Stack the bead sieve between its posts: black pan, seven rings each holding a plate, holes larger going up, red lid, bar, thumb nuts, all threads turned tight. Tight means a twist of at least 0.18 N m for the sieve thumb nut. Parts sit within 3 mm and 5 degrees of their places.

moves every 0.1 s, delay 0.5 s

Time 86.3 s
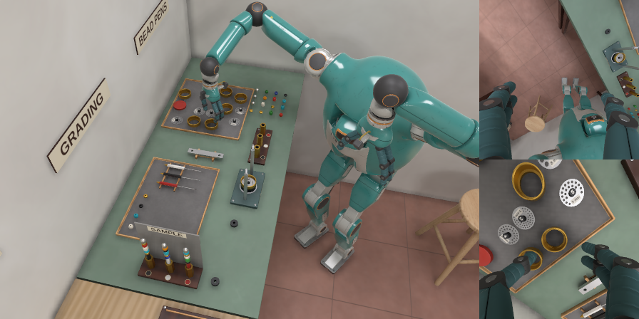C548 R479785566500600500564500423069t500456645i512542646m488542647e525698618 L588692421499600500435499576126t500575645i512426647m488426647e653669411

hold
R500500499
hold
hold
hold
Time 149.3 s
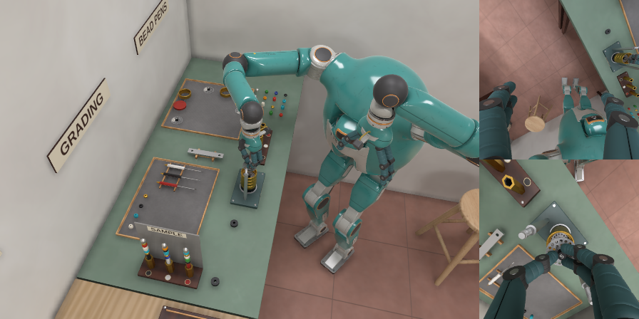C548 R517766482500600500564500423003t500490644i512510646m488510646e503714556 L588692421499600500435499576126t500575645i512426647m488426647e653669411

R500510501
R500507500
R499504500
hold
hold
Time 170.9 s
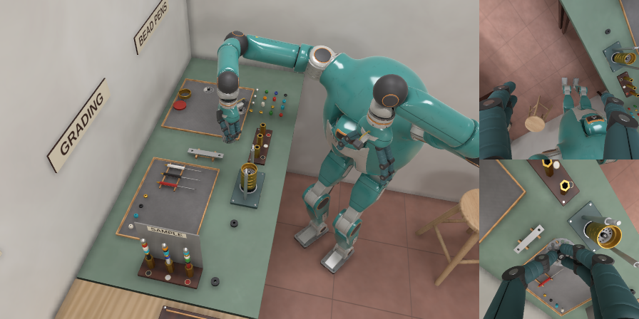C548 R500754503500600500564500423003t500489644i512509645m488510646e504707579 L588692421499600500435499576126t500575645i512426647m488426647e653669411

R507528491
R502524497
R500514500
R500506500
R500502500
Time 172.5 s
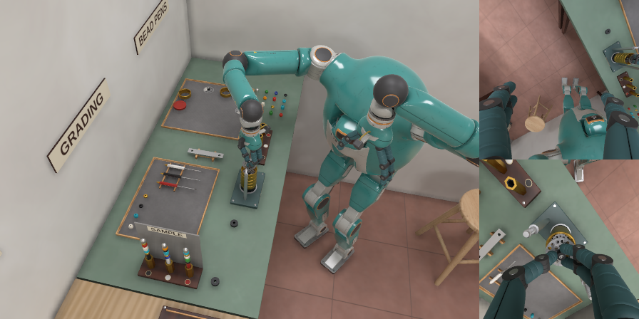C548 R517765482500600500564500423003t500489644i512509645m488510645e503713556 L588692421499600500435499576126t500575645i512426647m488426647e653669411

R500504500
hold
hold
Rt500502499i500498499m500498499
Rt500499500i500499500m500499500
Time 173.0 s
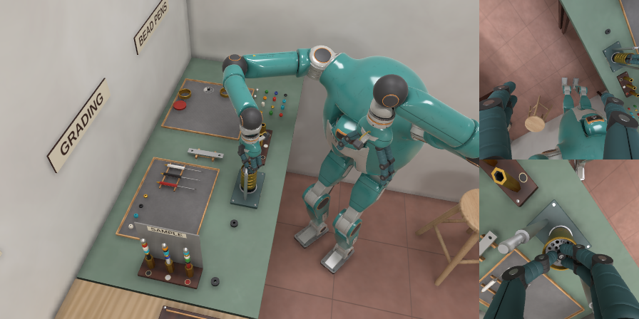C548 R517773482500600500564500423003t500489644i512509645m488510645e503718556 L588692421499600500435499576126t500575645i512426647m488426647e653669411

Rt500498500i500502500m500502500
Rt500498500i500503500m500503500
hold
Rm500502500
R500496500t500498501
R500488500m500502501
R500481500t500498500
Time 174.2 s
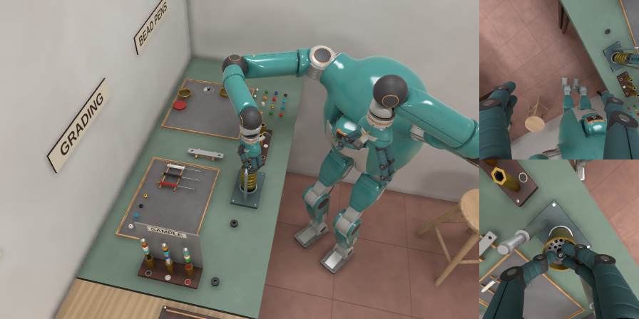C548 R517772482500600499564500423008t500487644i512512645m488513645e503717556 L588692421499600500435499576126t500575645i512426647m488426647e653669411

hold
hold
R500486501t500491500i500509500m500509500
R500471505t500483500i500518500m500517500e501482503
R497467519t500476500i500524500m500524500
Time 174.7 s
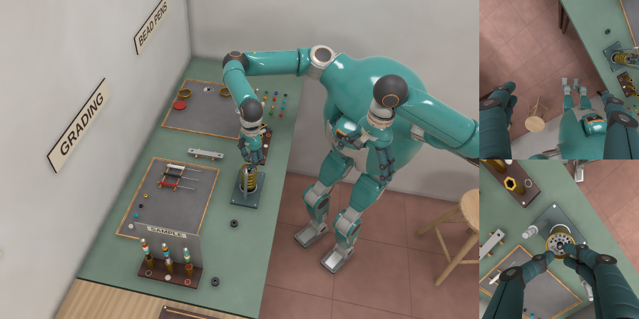C548 R517764482500600500564500423012t500484645i512514646m488514646e503713556 L588692421499600500435499576126t500575645i512426647m488426647e653669411

R495472535t500480500i500521500m500521500
R492485547i500513500
R491498551501500500500m500506500
R491506553
R491509552
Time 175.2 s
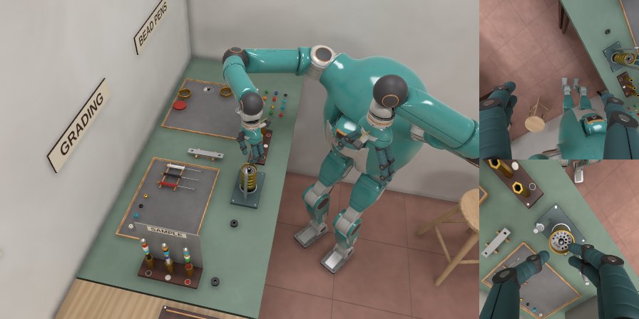C548 R517756484500600499564500423036t500473646i512526646m488525647e504710557 L588692421499600501435499576126t500575645i512426647m488426647e653669411

R491511552
R491512551
R491513551
R491513551
R491513552
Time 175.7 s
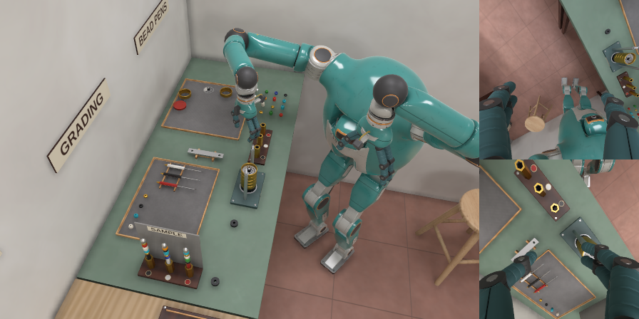C548 R513752510500600500564500423068t500457646i512542646m488542647e505705581 L588692421499600501435499576126t500575645i512426647m488426647e653669411

R492514551
R492514551501500501500
R491513551e538479526
R491513551e536482521
R491513551e534484516
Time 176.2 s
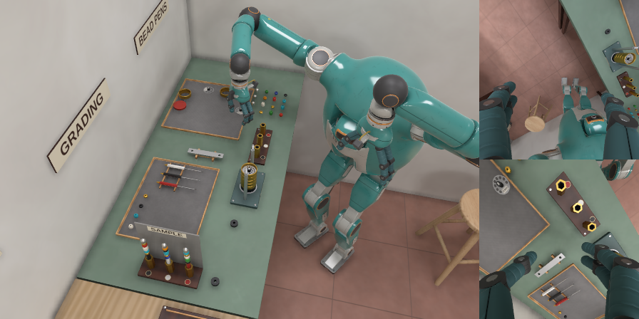C548 R507760541500600500564499423068t500457646i512542646m488542647e522697615 L588692421499600501435499576126t500575645i512426647m488426647e653669411

R491514551e530486512
R491513551e526489509
R491512551
R491513551
R491513551500499500500
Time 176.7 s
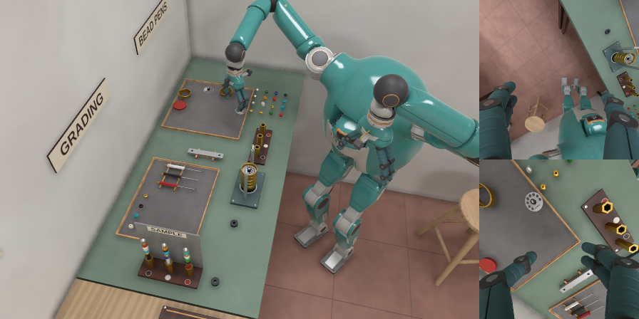C548 R502767569500600500564500423068t500457646i512542646m488542647e543685628 L588692421499600501435499576126t500575645i512426647m488426647e653669411

R491513551
R491514551
R491516548
R493520538
R495524526
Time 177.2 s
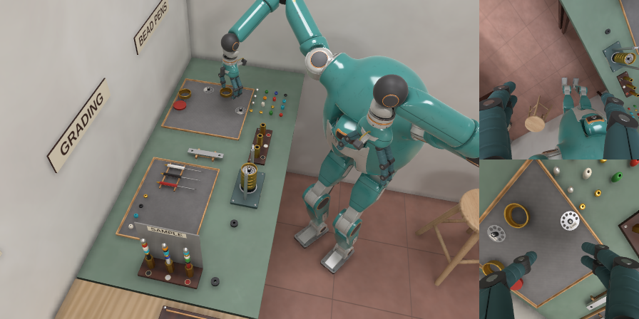C548 R498774595500600500564500423068t500457646i512542646m488542647e553681631 L588692421499600501435499576126t500575645i512426647m488426647e653669411

R497522514
R498517505
R500510501
hold
hold
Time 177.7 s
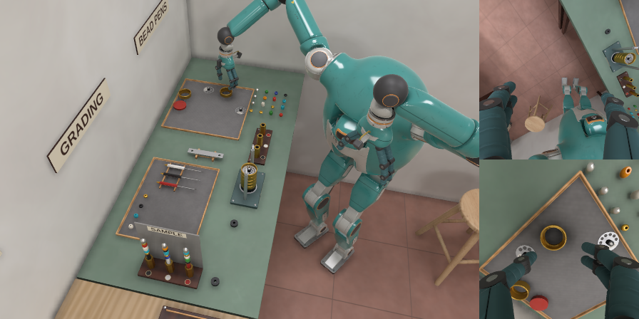C548 R494785620500600500564500423068t500457646i512542646m488542647e554683633 L588692421499600500435499576126t500575645i512426647m488426647e653669411

R500500499
hold
hold
hold
R500512501
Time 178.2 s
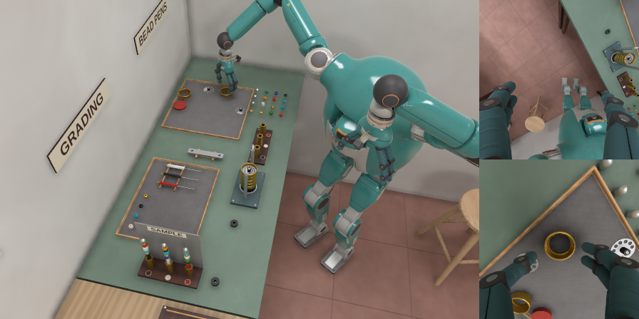C548 R493790622500600500564500424068t500457646i512542646m488542647e551684632 L588692421499600500435499576126t500575645i512426647m488426647e653669411

R501523501
R501523500
R500517500
R500509500
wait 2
Rt500504500i500496500m500496500
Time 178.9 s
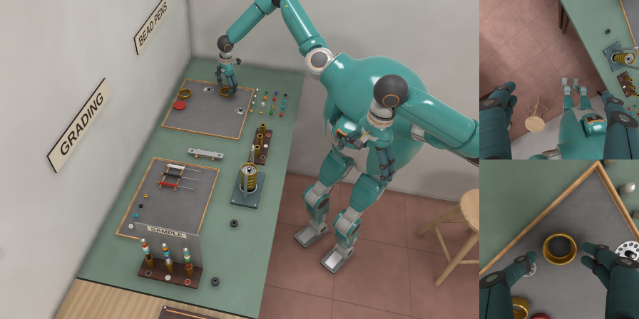C548 R494795622499600500564500424068t500457646i512542646m488542647e549686632 L588692421499600500435499576126t500575645i512426647m488426647e653669411

Rt500505500i500495500m500495500
Rt500505500i500495500m500495500
Rt500505500i500495500m500495500
Rt500505500i500495500m500495500
Rt500508498i500494499m500494499
Rt500521495i500484497m500484497
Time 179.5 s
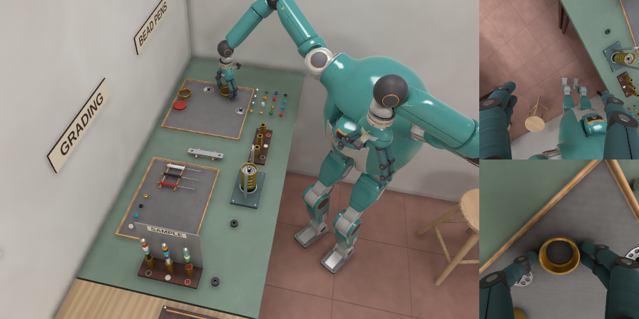C548 R494799622499600500564500424065t500458646i512541646m488540647e546687631 L588692421499600500435499576126t500575645i512426647m488426647e653669411

Rt500532489i500475494m500476494
R500497500t500527492i500478495m500479495
R500485499t500524494i500480496m500481496
R501473496t500520495i500483497m500484497
R504466484t500517496i500486497m500486497e519491505
R506465470t500515497i500487498m500488498
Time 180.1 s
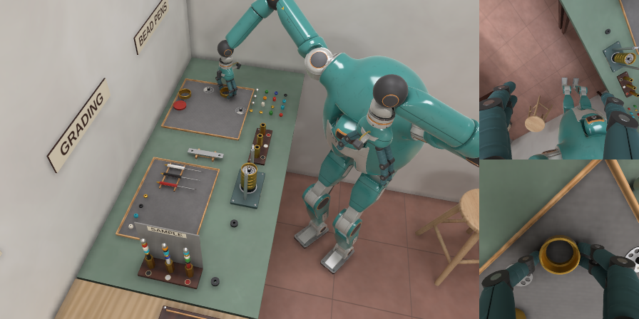C548 R494799622499600500564500424052t500465645i512535646m488534646e546687631 L588692421499600500435499576126t500575645i512426647m488426647e653669411

R507471459t500514497
R508480454i500488498m500489498
R508484451t500513497
R509485451t500513498m500490499
R509485451i500489499
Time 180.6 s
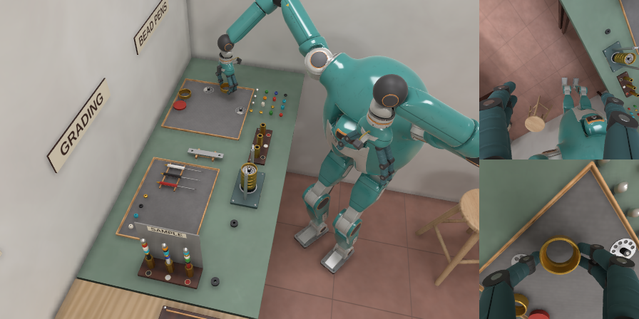C548 R494789619499600500564500423051t500466645i512535646m488534646e552684632 L588692421499600500435499576126t500575645i512426647m488426647e653669411

R508485451
R508484450e480511495
R508484451t500512498i500490498m500491498
R508484451t500511498
R509484451t500510498i500491498m500492498
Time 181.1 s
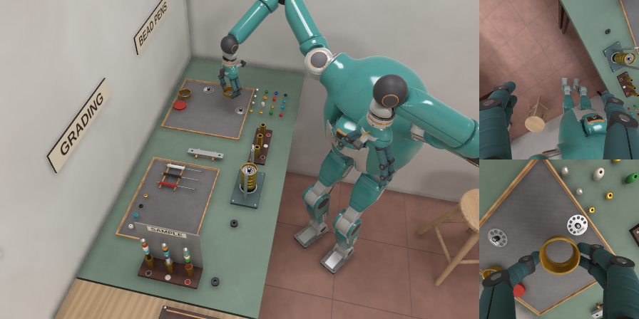C548 R499777591499600500564501423052t500465645i512535646m488534647e551682631 L588692421499600500435499576126t500575645i512426647m488426647e653669411

R509484451
R508484450
R508485450t500512498i500491499
R508484450t500513498i500490499m500491499
R508484451i500490498
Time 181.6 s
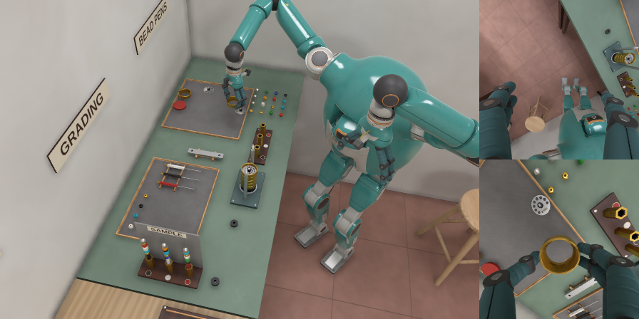C548 R503768564499600500564500424052t500465645i512535647m488534647e537688626 L588692421499600500435499576126t500575645i512426647m488426647e653669411

R509484451499501500500e469515457
R509485451e473511453
R508485451e476510448
R508487450500500499500t500511498i500491499m500492499e480509447
R509488450e485506446
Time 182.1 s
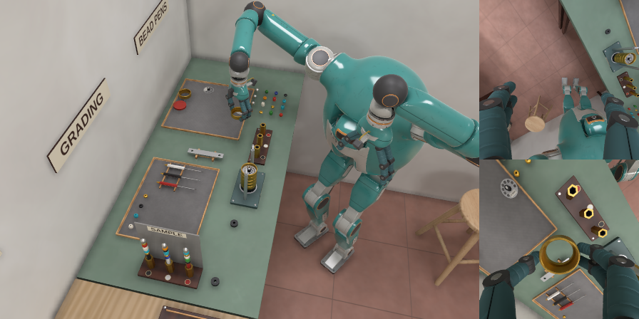C548 R508759537500600500565500424052t500465645i512535647m488534647e517699609 L588692421499600500435499576126t500575645i512426647m488426647e653669411

R509489449e491500445
R509494449
R508501450t500510498
R508512456
R505521470
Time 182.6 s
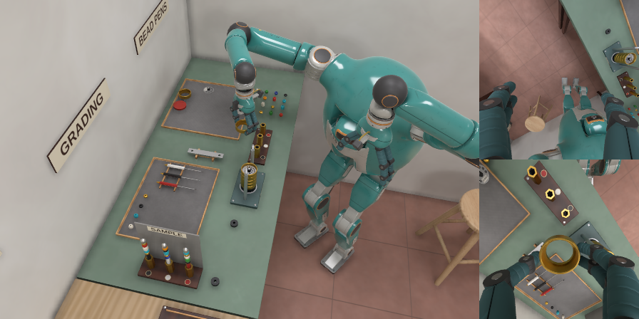C548 R512752513500600500564500423052t500465646i512535646m488534647e506704587 L588692421500600501435499576126t500575645i512426647m488426647e653670411

R502529485
R500526496
R500517500
R500509500
R500504500
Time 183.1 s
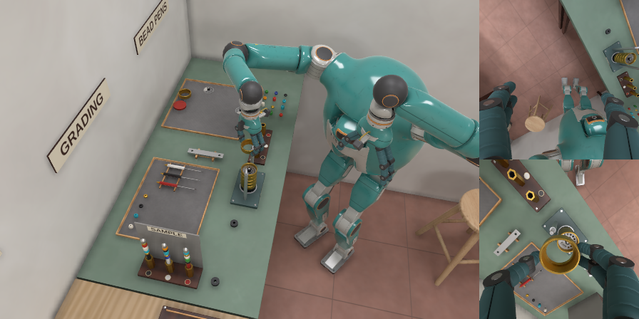C548 R517751486500600501564501423052t500465646i512535647m488534647e504706558 L588692421499600500435499576126t500575645i512426647m488426647e653669411

hold
hold
hold
R500508500
R500516499
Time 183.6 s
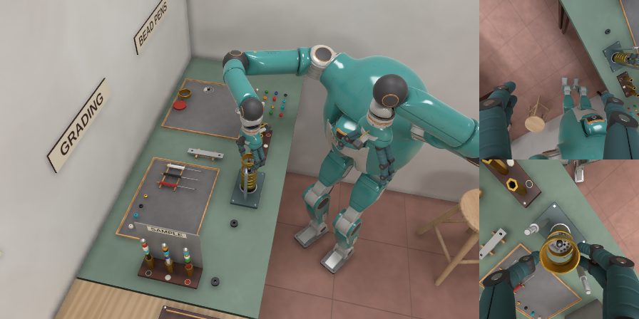C548 R517762482500600500564500423052t500465646i512535647m488534647e504712555 L588692421499600500435499576126t500575645i512426647m488426647e653669411

R500517499
R500513499
R500510500
R500507500
R500504500
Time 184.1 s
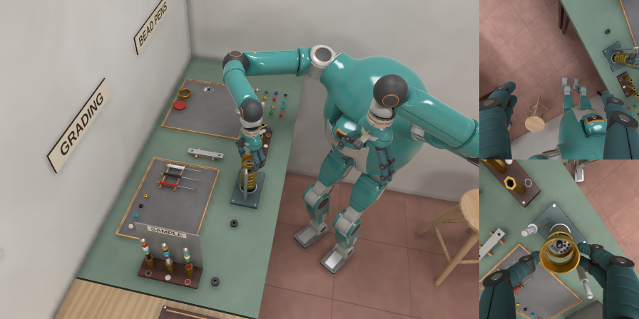C548 R517766482500600500564500423052t500465646i512535647m488534647e503714555 L588692421499600500435499576126t500575645i512426647m488426647e653669411

hold
hold
Rt500505499i500495499m500496499
Rt500500501i500499500m500499500
R500501500t500499500i500502500m500502500
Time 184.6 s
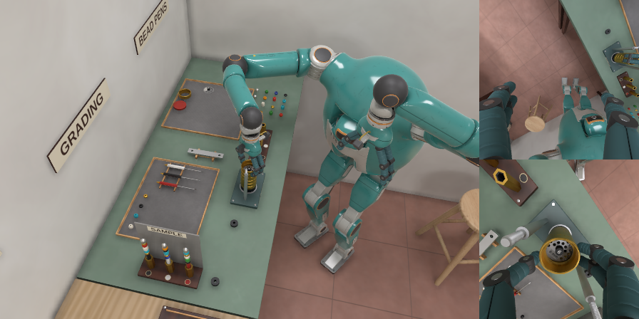C548 R517771481500600500564500423052t500465646i512535647m488534647e503717555 L588692421499600500435499576126t500575645i512426647m488426647e653669411

Rt500498500i500503500m500503500
R500501500t500497499i500504500m500504500
Rt500496500i500504500m500504500
Rt500497500m500504500
hold
R500496500m500501500
R500490500
R500485500
R500485500
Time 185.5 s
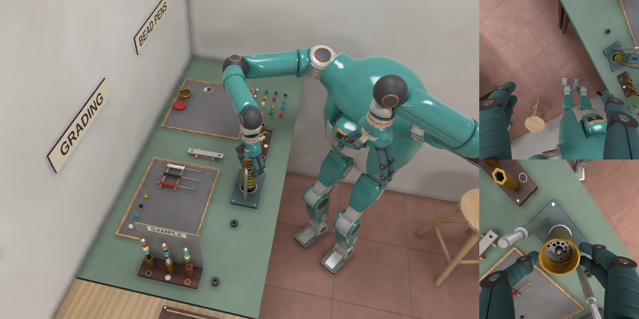C548 R517771481500600500564500423062t500460646i512539647m488538647e503717555 L588692421499600500435499576126t500575645i512426647m488426647e653669411

R500487500
R500491500e500492500
R500495500
R500498500
hold
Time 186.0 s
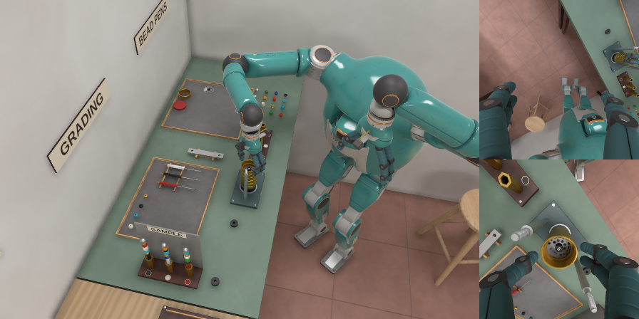C548 R517766481500600500564500423064t500459646i512540647m488540647e504715555 L588692421499600500435499576126t500575645i512426647m488426647e653669411

hold
hold
R500486501t500508500i500492500m500492500
R500473506t500512500i500488500m500488500
R499469520500502500500t500512500i500488500m500488500
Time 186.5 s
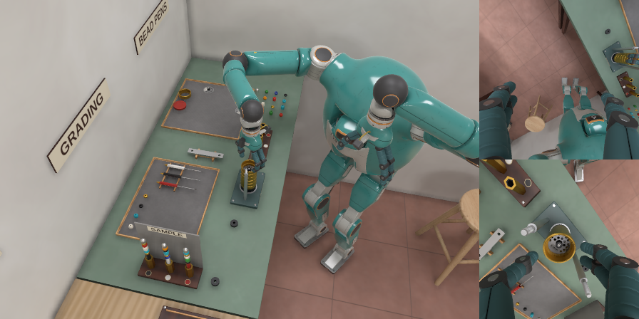C548 R517763481500600500564500423064t500459646i512540647m488540647e504712555 L588692421499600500435499576126t500575645i512426647m488426647e653669411

R498474535500504500500t500512500i500488500m500488500
R497484545500507500500
R497495551500508500500t500509497i500493498m500493498
R497503553501509500500t500503500i500497500m500497500
R498507551501509500500t500507498i500495499m500494499e511492554
R498511550501509500500t500518494i500486496m500486496e516491555
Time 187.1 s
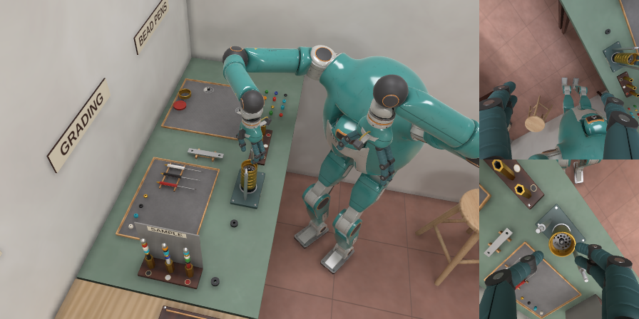C548 R517753487500600500563500422041t500470646i512529647m488529647e503707563 L588692421499600501435499576126t500575645i512426647m488426647e653669411

R497513550500509499500t500501500i500499500m500499500e522489554
R497515550500509500500t500509497i500492498m500492498
R498519550501509500500t500491504i500505503m500506503
R497519548501509500500i500504502m500504502
R497519547500509500500
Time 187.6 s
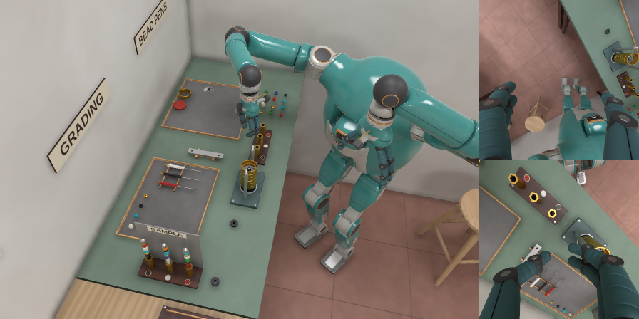C548 R516753515499600500550500413020t500482644i512520646m488519646e508703592 L588692421499600501435499576126t500575645i512426647m488426647e653670411

R497520548500509500500t500496501
R497519549501509500500
R497519548501508500500m500501500
R497520548500508500500
R497520548500509500500e535485514
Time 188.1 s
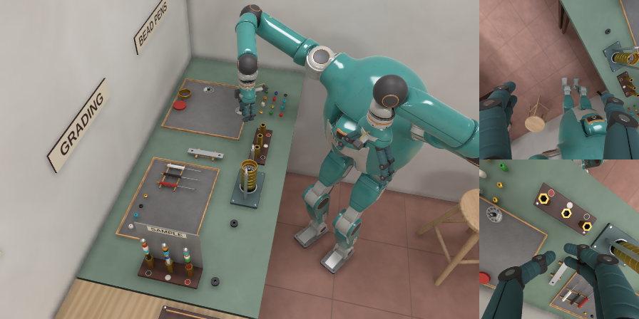C548 R514761539500600500535500406016t500484644i512517646m488516646e521696614 L588692421499600501435499576126t500575645i512426647m488426647e653669411

R497519548500509500500e530488511
R497520548500509500500e525489507
R497522546501509500500e518491504
R498526535501508500500
R498526523500506500500
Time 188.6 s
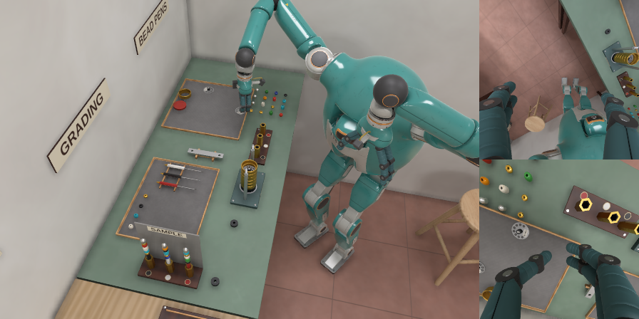C548 R513773568500600500518500402022t500480645i512519647m488519647e547683629 L588692421499600501435499576126t500575645i512426647m488426647e653669411

R499522512
R500516504
R500509500
R500504500
R500501500
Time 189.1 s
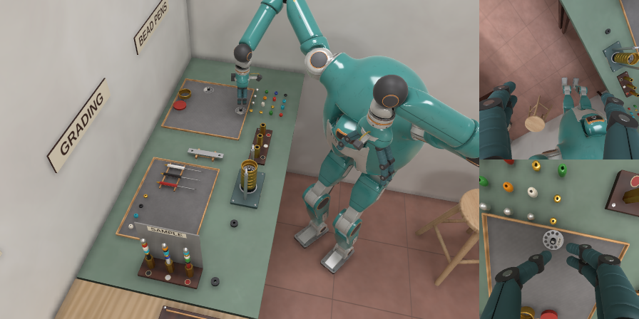C548 R511784589500600500503500400022t500480645i512519647m488519647e554680631 L588692421499600501435499576126t500575645i512426647m488426647e653669411

hold
hold
R500510498
R500519497
R500519498
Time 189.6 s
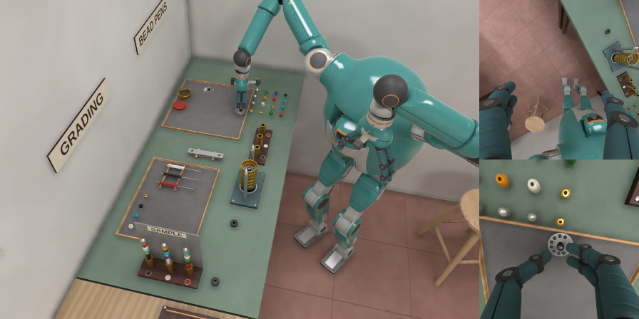C548 R511791593500600500500500400022t500480645i512519647m488519647e551681630 L588692421499600500435499576126t500575645i512426647m488426647e653669411

R500514500
R500508500
hold
hold
hold
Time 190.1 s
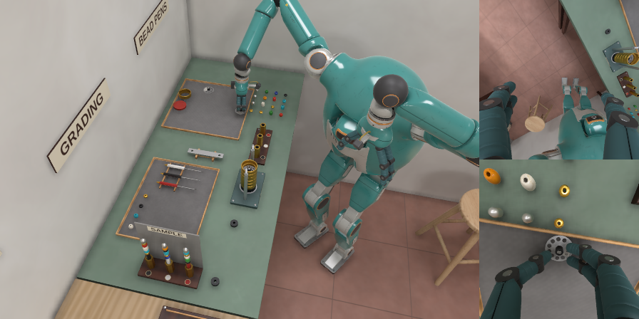C548 R511797592500600500500500400022t500480645i512519647m488519647e546684629 L588692421499600500435499576126t500575645i512426647m488426647e653669411

Rt500505500i500496500m500496500
hold
Rt500505500i500496500m500495500
R500501500500501500500t500505500i500496500m500495500
Rt500505500i500496500m500496500
R500501500500500500500t500501500i500499500m500499500
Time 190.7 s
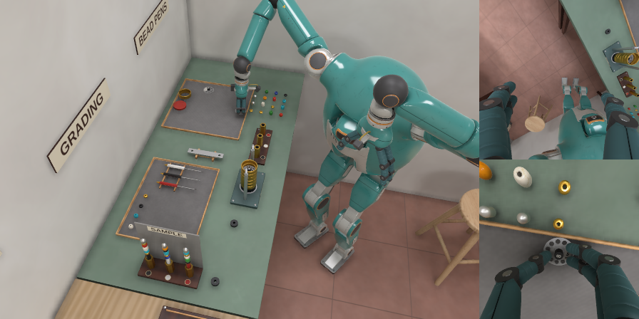C548 R511799592500600500500500400021t500480645i512518646m488518646e545684629 L588692421499600501435499576126t500575645i512426647m488426647e653669411

Rt500502498i500499499m500499499
Rt500505498i500497499m500497499
Rt500507497i500496498m500496498
Ri500497499
R501493499t500505498i500496499m500496499
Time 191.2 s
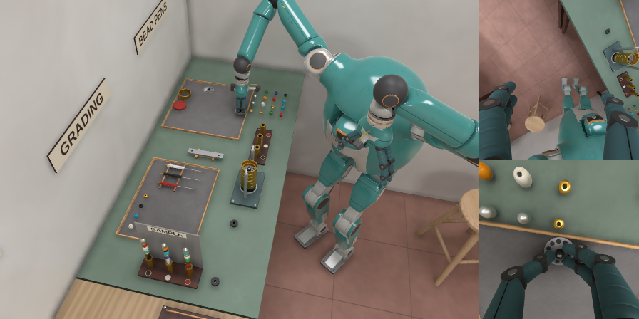C548 R511799592500600500499500400008t500487646i512512646m488512646e545684629 L588692421499600500435499576126t500575645i512426647m488426647e653669411

R501480498500499500500m500497499
R501468491500496500500
R501462479500494500500i500495498e515495505
R502465467500492500500e504502503
R502473458500491500500
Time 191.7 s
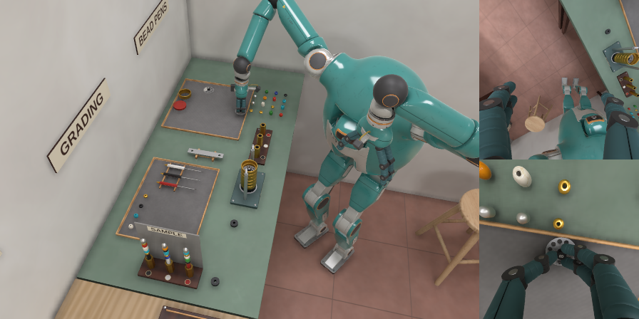C548 R511799592500600500500500400004t500489644i512511645m488510645e545684629 L588692421499600500435499576126t500575645i512426647m488426647e653669411

R503478453500491500500
R503480452500491500500
R502480452500492500500t500502499i500498499m500499500
R503479451500492499500
R502479451499491499500
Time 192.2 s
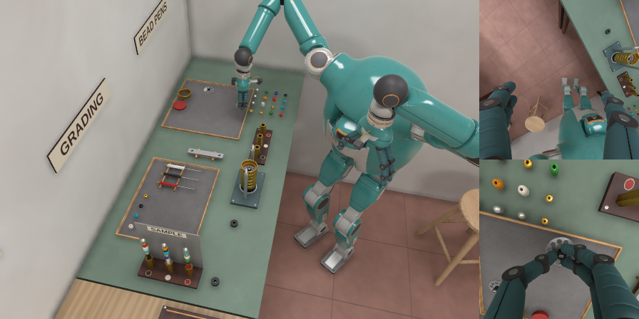C548 R512782581500600500510500400003t500489644i512511645m488509645e551682631 L588691421499600500435499576126t500575645i512426647m488426647e653669411

R502480452499491500500m500499500
R503480452500491500500
R503479452500491500500
R502479452499492500500e467516457
R502480452499492500500e471512454
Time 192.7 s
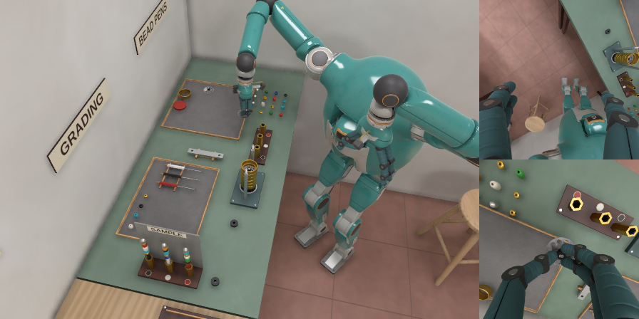C548 R513769552500600500528500404004t500489644i512511645m488509645e531691622 L588692421499600500435499576126t500575645i512426647m488426647e653669411

R503481452500491500500e474510450
R503482451500491499500e479506448
R503483451500492499500e484504446
R503484450499491500500
R503491450499491500500
